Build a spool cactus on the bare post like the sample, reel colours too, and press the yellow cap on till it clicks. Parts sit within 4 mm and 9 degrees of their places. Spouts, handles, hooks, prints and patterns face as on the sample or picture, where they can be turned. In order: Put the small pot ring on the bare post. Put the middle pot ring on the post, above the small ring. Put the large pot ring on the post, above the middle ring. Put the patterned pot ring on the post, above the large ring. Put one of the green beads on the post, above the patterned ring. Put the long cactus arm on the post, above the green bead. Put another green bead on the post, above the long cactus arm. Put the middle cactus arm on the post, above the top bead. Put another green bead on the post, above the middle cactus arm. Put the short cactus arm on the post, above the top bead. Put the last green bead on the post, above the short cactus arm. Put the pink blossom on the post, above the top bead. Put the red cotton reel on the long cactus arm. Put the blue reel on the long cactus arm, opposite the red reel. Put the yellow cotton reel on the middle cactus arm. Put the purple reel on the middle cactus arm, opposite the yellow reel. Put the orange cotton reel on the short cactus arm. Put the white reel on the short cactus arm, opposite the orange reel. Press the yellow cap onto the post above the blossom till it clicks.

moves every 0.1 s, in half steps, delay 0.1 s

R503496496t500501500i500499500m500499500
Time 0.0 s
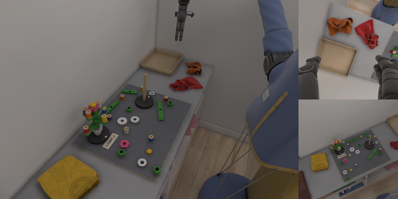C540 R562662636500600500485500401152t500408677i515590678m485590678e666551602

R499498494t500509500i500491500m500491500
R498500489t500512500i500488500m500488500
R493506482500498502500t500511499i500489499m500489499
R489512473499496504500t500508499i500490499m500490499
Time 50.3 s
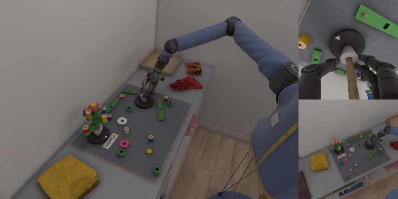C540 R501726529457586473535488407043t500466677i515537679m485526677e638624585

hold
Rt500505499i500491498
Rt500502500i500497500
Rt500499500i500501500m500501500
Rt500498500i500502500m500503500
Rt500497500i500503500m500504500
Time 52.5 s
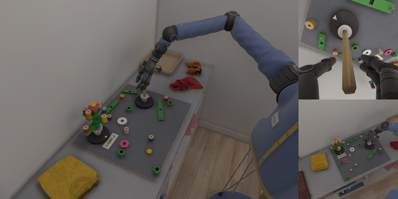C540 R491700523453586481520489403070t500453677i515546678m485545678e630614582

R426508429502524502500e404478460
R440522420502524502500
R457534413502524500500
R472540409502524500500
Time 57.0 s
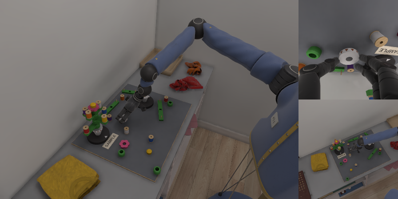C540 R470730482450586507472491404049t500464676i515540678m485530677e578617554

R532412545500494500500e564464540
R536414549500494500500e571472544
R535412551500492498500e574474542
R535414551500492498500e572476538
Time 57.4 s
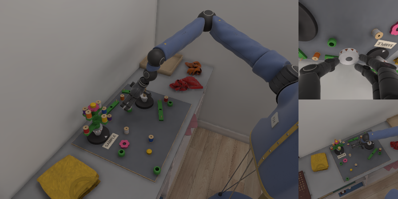C540 R477712491449586505476491403048t500464677i515539678m485530677e592608563

R536412549500492500500e573480536
R534412547500494500500e571484533
R534412545500494498500e566486528
R534412545500492498500e565484524
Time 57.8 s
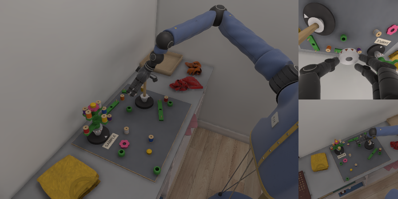C540 R484694503449586501482491402048t500464677i515539678m485530677e608603571

R538416550502492500500
R540424556502494500500
R545444563500494500500
R547468566500494498500
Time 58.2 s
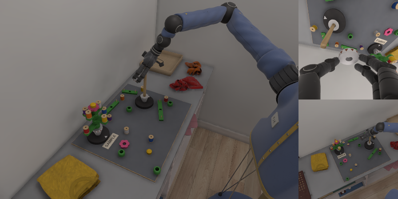C540 R492676514449586499488491401048t500464677i515539678m485530677e623601577

R540492556
R531508542500498500500e550522517
R518516522
R509512508
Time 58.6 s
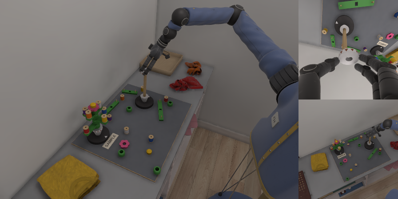C540 R500674527450586497491491401048t500464677i515539678m485530677e637606582

R504508501
hold
R502498498
hold
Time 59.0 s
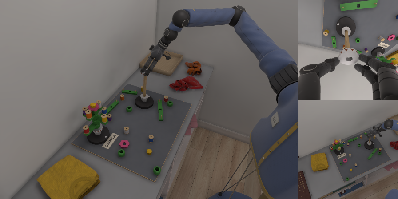C540 R501676528450586497491491401048t500464677i515539678m485530677e638607583

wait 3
R502500500
R502504502498500498500
R502508500
R500510498
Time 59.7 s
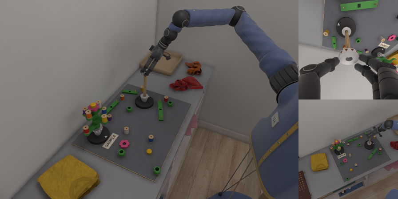C540 R501677529450587496491490401048t500464677i515539678m485530677e638607583

R501510496
R503512496
R503520496
R502532498
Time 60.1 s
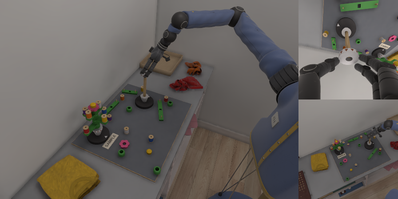C540 R501680529451587496491490401048t500464677i515539678m485530677e638608583

R502548498
R503564496
R500574498500500502500e505526505
R500580498e505526505
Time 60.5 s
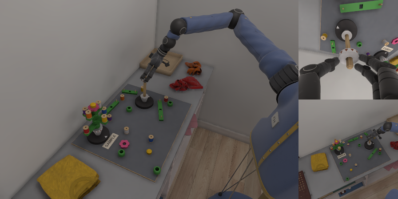C540 R501693529451587496491490401048t500464677i515539678m485530677e638614584

R503580496e501528504
R503580496
R502570498
R502558498
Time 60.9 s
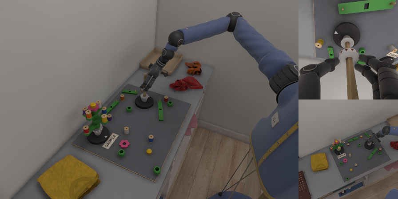C540 R501711529450587496491490401048t500464677i515539678m485530677e637619584

R502546498
R502538498
R503524496
R503514496
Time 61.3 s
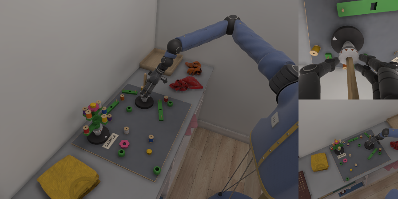C540 R501721529450587496491490401048t500464677i515539678m485530677e636622584

hold
hold
R502498498
hold
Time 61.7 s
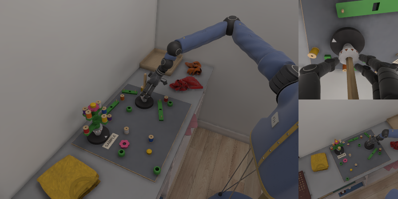C540 R501723529450587496491490401048t500464677i515539678m485530677e636623584

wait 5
Rt500503500i500494499
R500498498t500499500i500499500
Rt500499500i500502500m500502500e500498500
Rt500497500i500503500m500503500
Rt500497500i500504500m500505500
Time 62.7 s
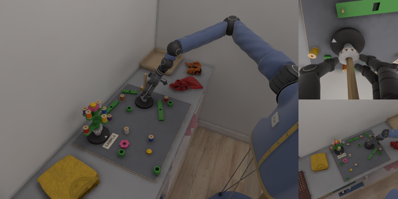C540 R502723529450587496491490401051t500462677i515540678m485530677e636622584

Rt500492500i500507500m500512500
Rm500513501
Ri500502500
hold
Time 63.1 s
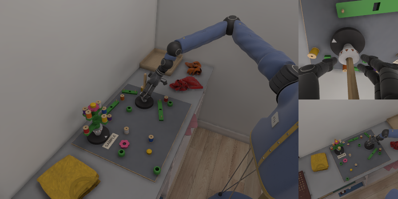C540 R501723529450587496491490401065t500455677i515546678m485540678e636622584

Rt500499500m500502500
R505492497i500499500
R507482493
R515470484
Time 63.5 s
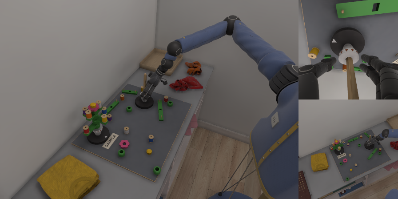C540 R502723529450587496491490401070t500454677i515546678m485545678e636622584

R527460473
R535460452500498500500
R533466431e494484497
R516476415500498500500e465480490
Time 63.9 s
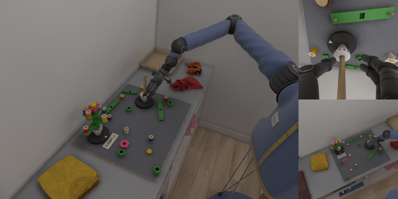C540 R508714519450586495492490401070t500454677i515546678m485545678e638620585

R493486405498496498500e440478483
R465498412498496498500e423482478
R440504430e414486472
R423512455498496500500e420494471
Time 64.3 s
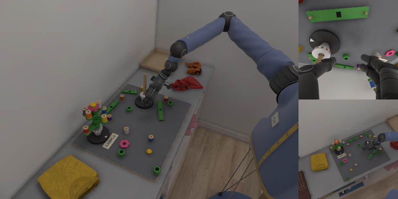C540 R502714501450587494493489401070t500454677i515546678m485545678e621615579

R414518482498496502500e432504473
R415526509e449512480
R426534527500496502500e466520488
R442538536e481526494
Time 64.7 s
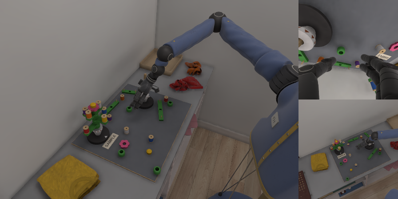C540 R485719500451587492495488401070t500454677i515546678m485545678e610615574

R462540532500498502500e488526498
R478532520
R492522511500500502500
R499512504
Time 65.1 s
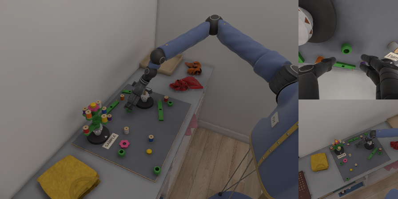C540 R477728506451586491497488401070t500454677i515546678m485545678e605619573

R502504500
hold
hold
hold
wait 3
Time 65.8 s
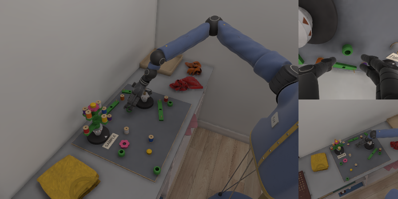C540 R477729507450586491497488401070t500454677i515546678m485545678e605620573

R500506498t500509500i500491500m500491500
R500514498t500502500i500499500m500499500
R500520498t500505499i500496499m500496499
R502522498t500505500i500494500m500495500
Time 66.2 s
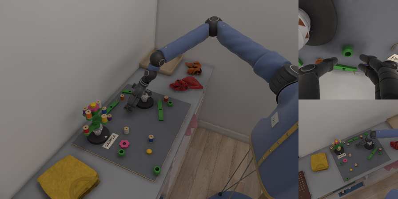C540 R477732506450586491497488401062t500458677i515542679m485542678e605621573

R502522498t500505500i500495500m500495500
R502522498t500505500i500495500m500495500
R501518496t500502500i500499500m500499500
R500512498t500505499i500496499m500496499e498508500
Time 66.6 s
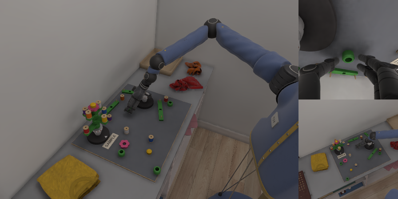C540 R477737506450586491497488401051t500463677i515537678m485537678e604624573

R502504498t500501500i500498500m500499500e500502500
Rt500504499i500496499m500496499
Rt500499500i500499500m500499500
hold
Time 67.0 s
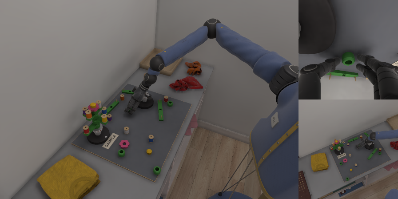C540 R477739506450586491497488401046t500466676i515534678m485534677e604624573

Rt500498501
hold
R500496498
Rt500498500
R500496498
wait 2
Rt500501500
Rt500508500i500492500m500493500
Rt500512500i500489500m500489500
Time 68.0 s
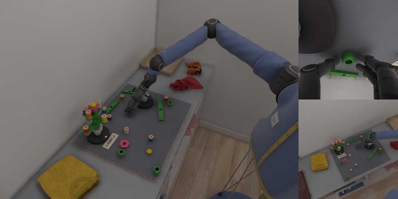C540 R477738506450586491497488401047t500464676i515534678m485534678e604624572

Rt500512500i500489500m500489500
Rt500503500i500498500m500498500
Rt500501499
Rt500504498i500496498m500501499
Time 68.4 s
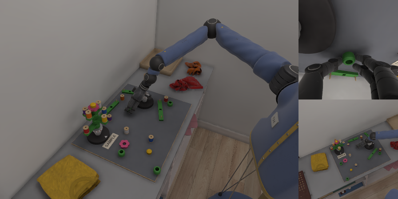C540 R477738506450586491497488401031t500473677i515528679m485524678e604624572

Rt500506498i500494498m500498499
hold
R500490498t500507498i500492498m500496499
R500480498
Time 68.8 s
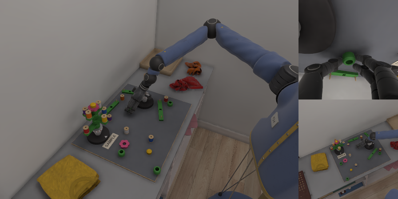C540 R477738506450586491497488401030t500474676i515528678m485524677e604624572

R502462498
R503442496i500491498m500499500
R505424497e512468502
R507408497e516460503
